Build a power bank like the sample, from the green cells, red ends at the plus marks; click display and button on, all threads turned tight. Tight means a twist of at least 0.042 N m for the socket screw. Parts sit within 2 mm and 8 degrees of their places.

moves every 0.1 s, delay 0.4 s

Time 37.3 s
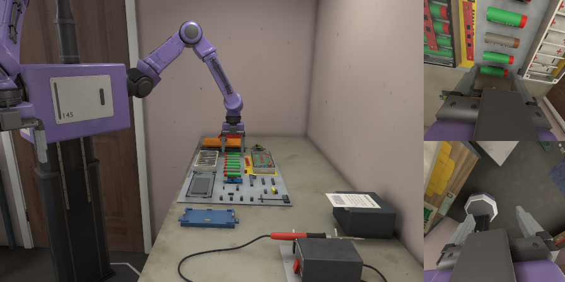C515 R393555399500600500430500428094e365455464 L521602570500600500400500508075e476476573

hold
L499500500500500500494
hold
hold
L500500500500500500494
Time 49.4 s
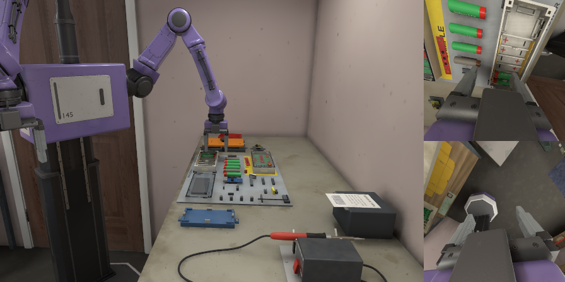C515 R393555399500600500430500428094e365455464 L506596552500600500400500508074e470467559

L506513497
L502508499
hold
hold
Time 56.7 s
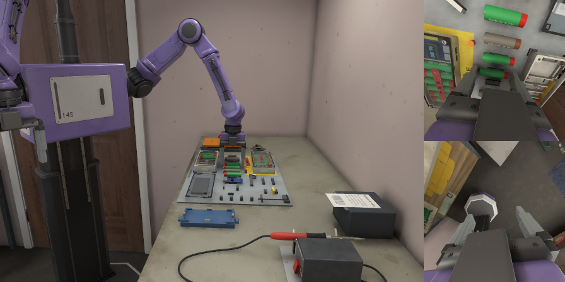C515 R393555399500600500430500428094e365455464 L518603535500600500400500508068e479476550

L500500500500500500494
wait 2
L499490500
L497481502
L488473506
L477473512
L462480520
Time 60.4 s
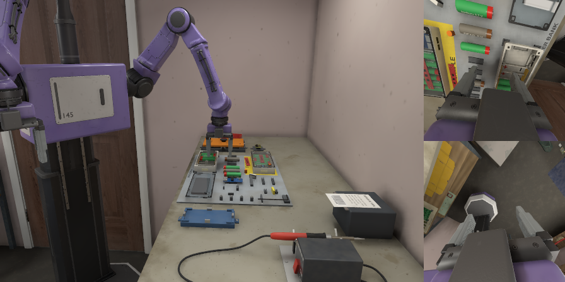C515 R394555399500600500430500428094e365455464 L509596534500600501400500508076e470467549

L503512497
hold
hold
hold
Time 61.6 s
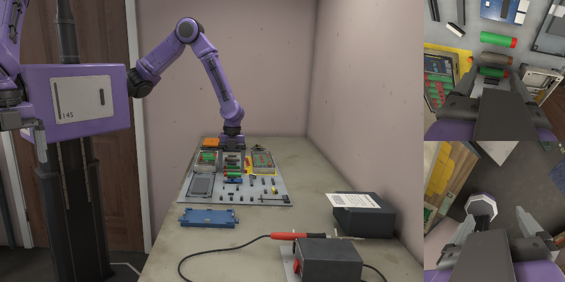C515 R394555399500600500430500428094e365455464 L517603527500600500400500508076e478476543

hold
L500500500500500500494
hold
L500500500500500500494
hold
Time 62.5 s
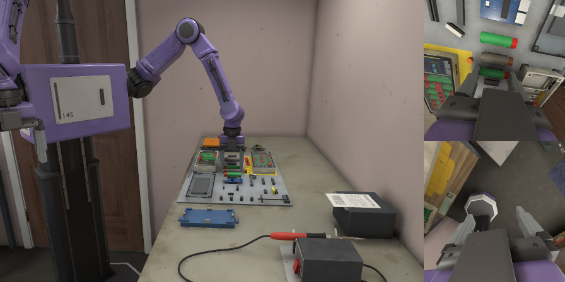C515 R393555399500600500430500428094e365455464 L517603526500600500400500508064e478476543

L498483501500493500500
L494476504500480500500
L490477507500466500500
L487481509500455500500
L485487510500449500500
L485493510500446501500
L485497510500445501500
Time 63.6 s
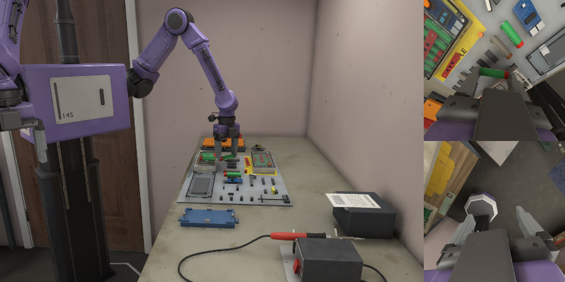C515 R393555399500600500430500428094e365455464 L511593531500600500424500435064e467467538

L485500511500445500500
L485500510500446500500e489500482
L484500510500446501500e490501482
L484499510500446501500
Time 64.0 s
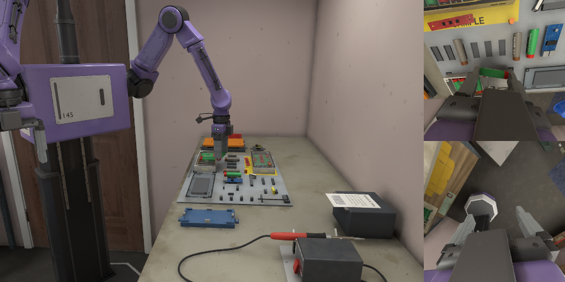C515 R393555399500600500430500428094e365455464 L505593534500600500482500402064e463465533

L485499510500445500500
L485500510500445500500
L485501510501447500500
L487503509500451500500
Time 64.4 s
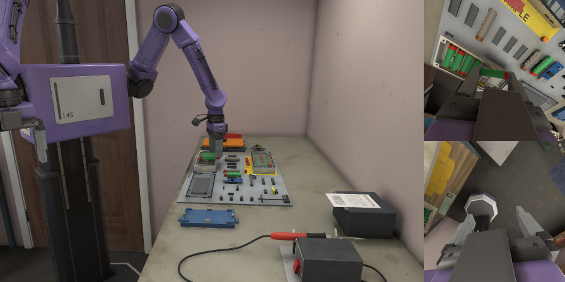C515 R394555399500600500430500428094e365455464 L500593538500600500548500412064e459465527

L490508507500462500500
L493513505500473500500
L496516503500486500500
L498515502
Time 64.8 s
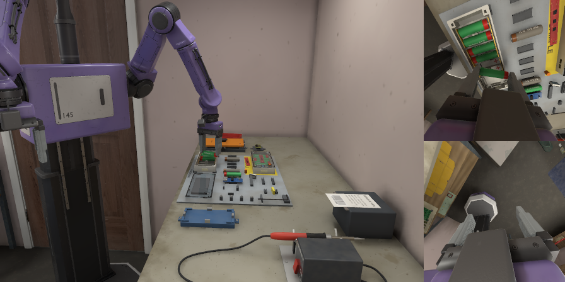C515 R394555399500600500430500428094e365455464 L495593542500600500592500461064e457466523

L499511500500499500500
L500507500
hold
L500501500
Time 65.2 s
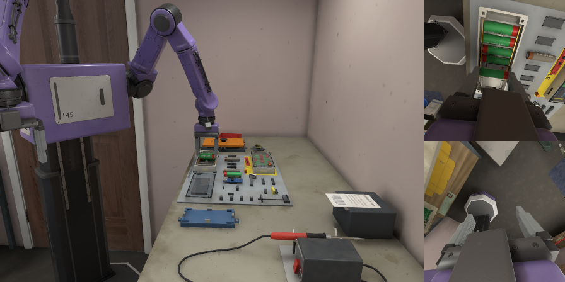C515 R394555399500600500430500428094e365455464 L492598543500600500600500492064e461468524

hold
hold
L500500500500500500510
L500500500500500500509
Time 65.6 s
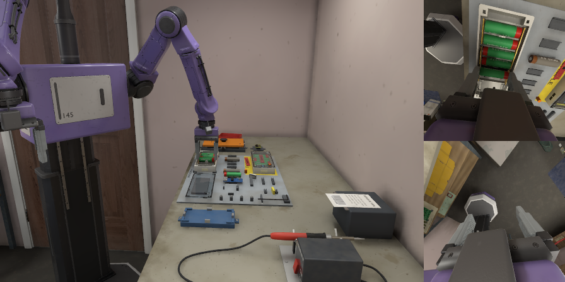C515 R393555399500600500430500428094e365455464 L492601543500600500600500492064e463469525

hold
hold
L500496499
L501488498
L505484492
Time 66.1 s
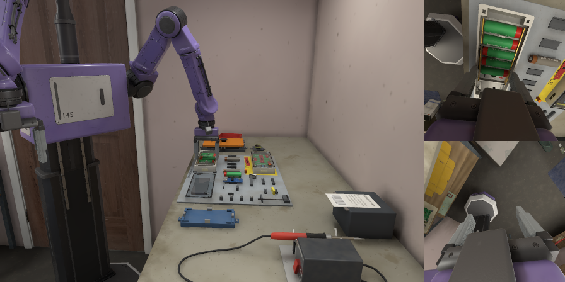C515 R393555399500600500430500428094e365455464 L492601543500600500600500492073e463469525

L512485483
L520491471e486508472
L528496461
L533499454
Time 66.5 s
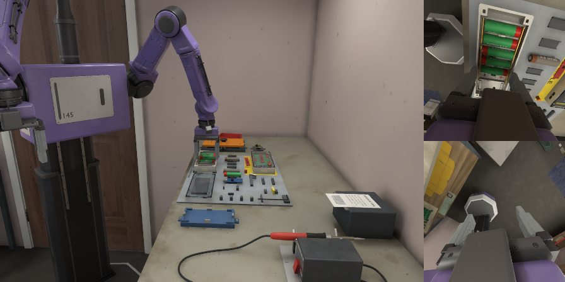C515 R394555399500600500430500428094e365455464 L493598543500600500600500492073e460468523

L535500450
L534500451500500500503
L532500453
L527503460
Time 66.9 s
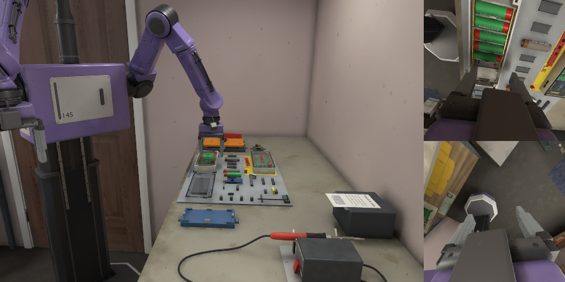C515 R393555399500600500430500428094e365455464 L500595532500600500600500492073e456472513

L521510471
L513514482
L507516492e508513495
L502512497e505509496
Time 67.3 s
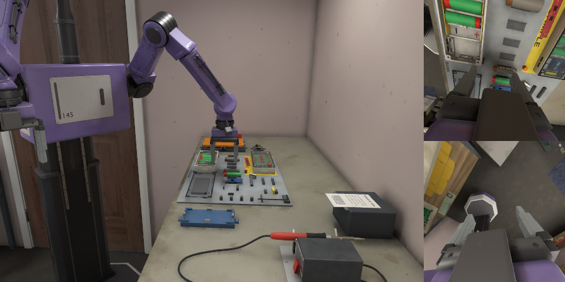C515 R393555399500600500430500428094e365455464 L512595515500600501600500492076e457479506

hold
hold
hold
hold
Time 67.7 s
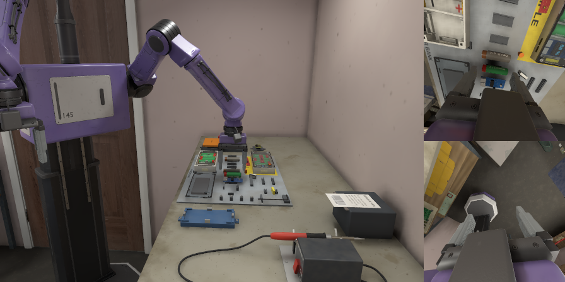C515 R394555399500600500430500428094e365455464 L517600509500600500600500492076e460484504

hold
L500503501
L500506501
L500507500
L500506500
hold
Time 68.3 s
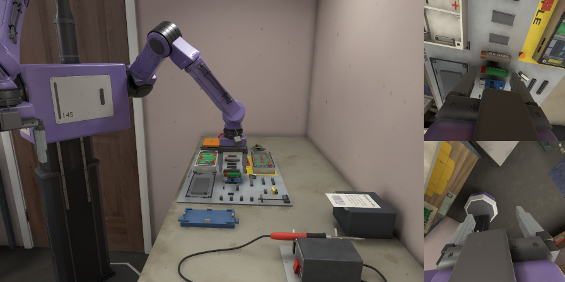C515 R394555399500600500430500428094e365455464 L517601509500600500600500492076e460484503

hold
hold
L500500500500500500494
hold
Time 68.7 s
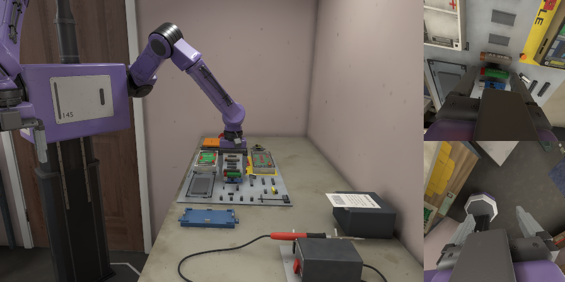C515 R394555399500600500430500428094e365455464 L517603509500600500600500492076e461486503

hold
L500499500500500500494
hold
L500499500500500500494
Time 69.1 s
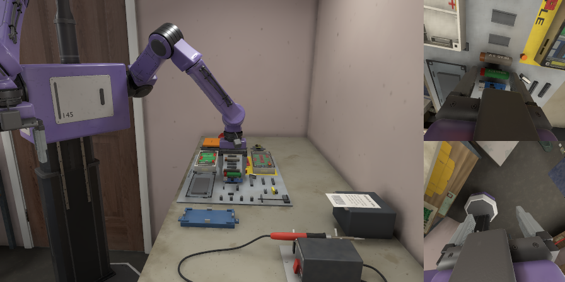C515 R393555399500600500430500428094e365455464 L517603509500600500600500492070e461486503

hold
L500500500500500500494
hold
hold
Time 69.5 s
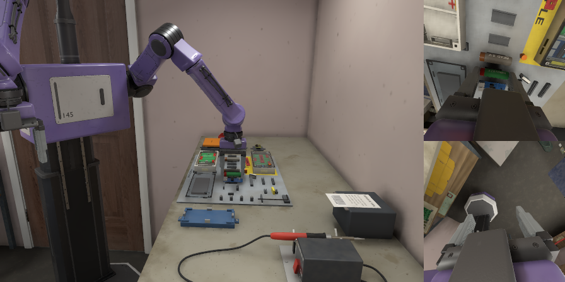C515 R394555399500600500430500428094e365455464 L517603509500600500600500492064e461486503

L499491501500501500500
L498481502500506500500
L495474506500518500500
L490474510500533500500
L487481515500545500500e492477517
L486488517500551500500e496479519
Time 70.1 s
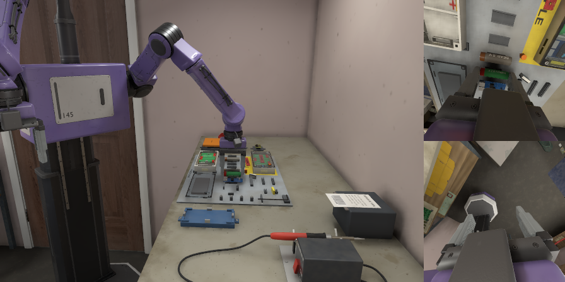C515 R394555399500600500430500428094e365455464 L517601509500600500600500490064e460484504

L485494518500554501500
L485498517500555501500
L484500517500556501500
L485500518500556500500
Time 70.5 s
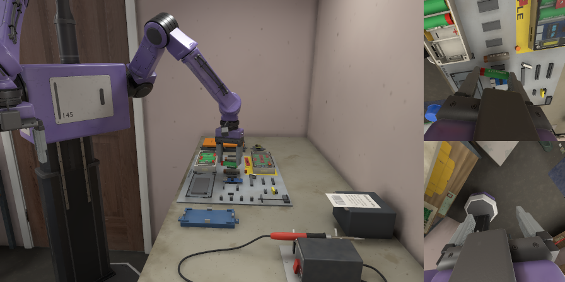C515 R393555399500600500430500428094e365456464 L513593514501600500583499445064e457476509

L484499518500555500500
L485499518500555500500
L484500518500555500500
L485500517500556500500
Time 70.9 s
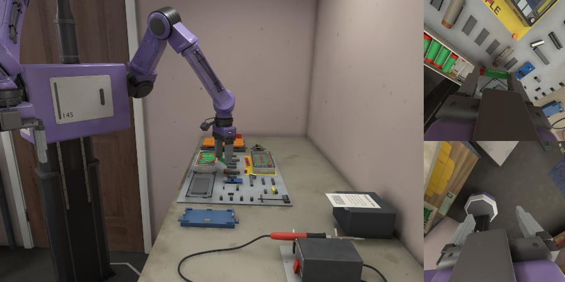C515 R394555399500600500430500428094e365455464 L507593520500600500529500404064e459469519

L485500517501556500500
L485500517501555500500
L485500518500555500500
L484500518500555500500e501494527
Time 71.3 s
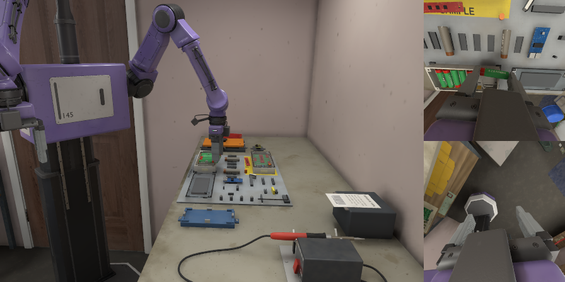C515 R394555399500600500430500428094e365455464 L502593526500600499462500407064e461464531

L485501518500554500500e500496525
L486503516501550500500e501498521
L489509512501539500500e507503516
L493514508500527500500e512507508
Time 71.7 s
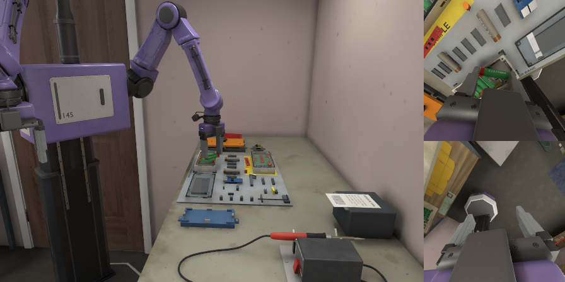C515 R394555399500600500430500428094e365455464 L496593532500600499412500453064e462462542

L496517505500514500500e514510500
L498515502
L499511500
L500507500
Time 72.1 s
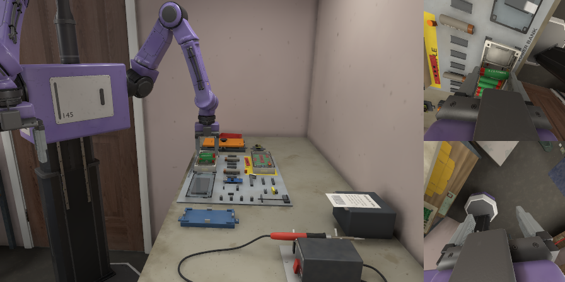C515 R393555399500600500430500428094e365455464 L492595537500600500400500503064e464462549

hold
hold
hold
L500500500500500500510
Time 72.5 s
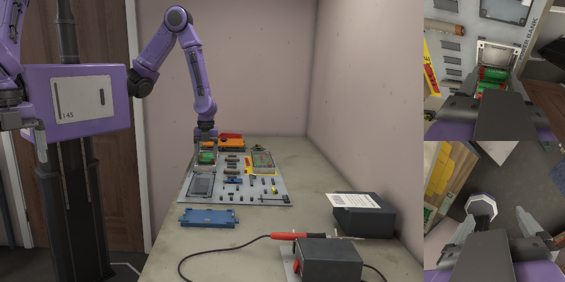C515 R394555399500600500430500428094e365455464 L492600538500600500400500508064e467465547

L499500500500500500509
hold
hold
L500499500
L501492499
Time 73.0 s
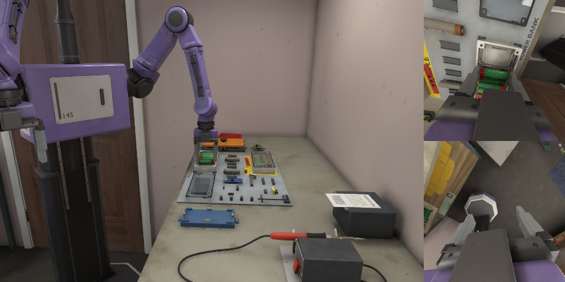C515 R394555399500600500430500428094e365455464 L492600538500600500400500508074e468466547

L503484497500502500500
L509480490500507500497
L517482482500513500500
L528488471500520500496
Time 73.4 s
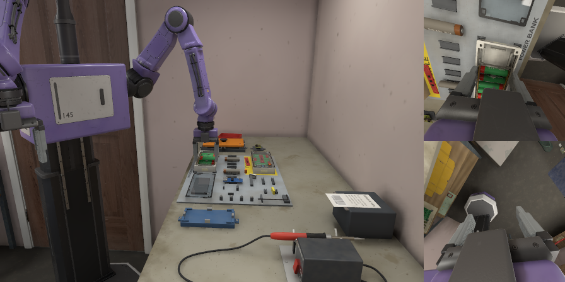C515 R394555399500600500430500428094e365455464 L492600538500600500400500508073e467465547

L537495462500526501492
L542499456500529501500
L544501455500531500495
L543500455500531499500
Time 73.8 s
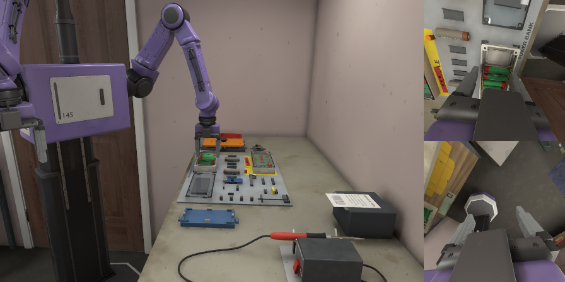C515 R393555399500600500430500428094e365455464 L495594534500600500402501518066e464463549

L543500455500531499496
L543499454499531500500
L543500454499531500495
L543500455499531500500
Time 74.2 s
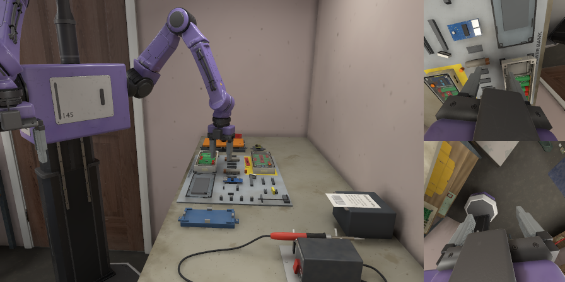C515 R394555399500600500430500428094e365455464 L510593519499600500414499551057e473470546

L543501455499531499496
L543500455499531499500
L543500455499531499496
L541501457499529499500
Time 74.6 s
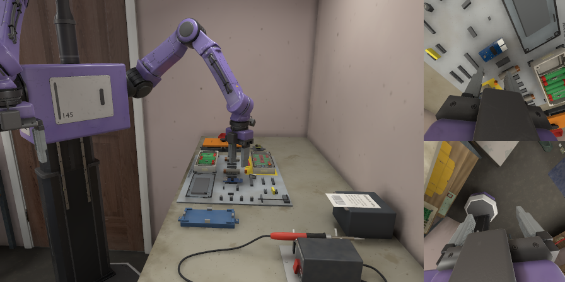C515 R393555399500600500430500428094e365455464 L526593502499600501440499580048e482482543

L536505461499526500500
L527513471500520500500
L517520481500513499500
L509521490499507499500
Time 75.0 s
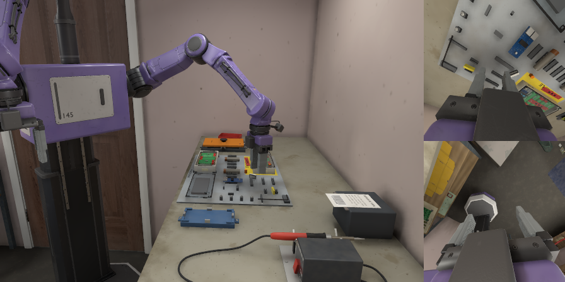C515 R393555399500600500430500428094e365455464 L541593487500600500474499597040e489498534

L504518495
L501511498
hold
hold
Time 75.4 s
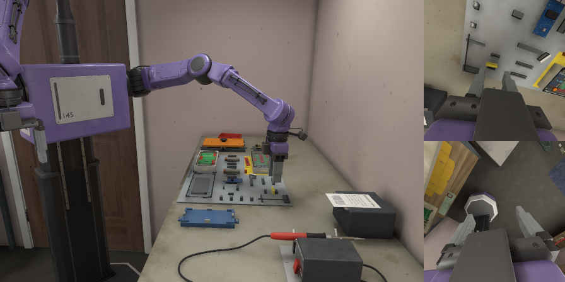C515 R394555399500600500430500428094e365455464 L550598477499600501497499600040e490513525

hold
hold
L500504500
L500507500
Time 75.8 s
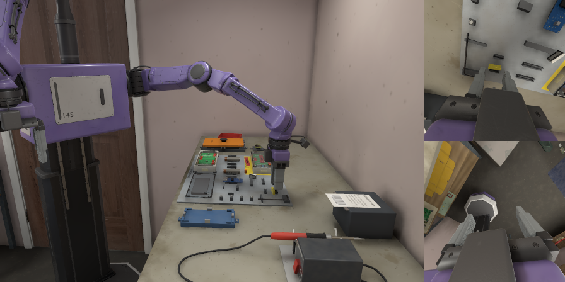C515 R394555399500600500430500428094e365455464 L551601476500600500498500600040e490515525

L499509500
L499507500
hold
L500501500
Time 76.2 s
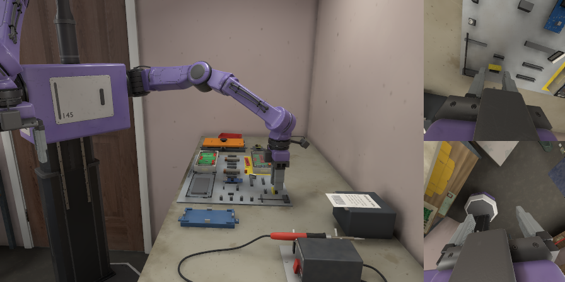C515 R393555399500600500430500428094e365455464 L551603476500600500498500600040e490516524

hold
L500500500500500500497
hold
L500500500500500500497
